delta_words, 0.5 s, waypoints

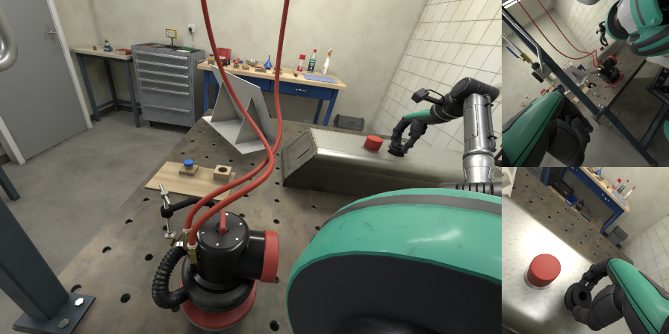R 515 265 617, -1 100 1, 7 -1 100, 33, tips 15 22 124, 24 70 125, 6 70 125, -10 43 56, -22 42 51. L -418 225 -150, 23 91 35, -51 42 -75, 0, tips 21 -44 80, 17 -47 124, 6 -44 74, -10 -40 66, -22 -38 60. Base. Head -50 28. Camera 443, 6 55 83, 99 -11 0

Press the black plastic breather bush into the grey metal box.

R down 10 close 15t503522494i498486496m500494498r500500500l501500501 L right 0t500500500i500499501m500501499r500500500l500500500 B500500500
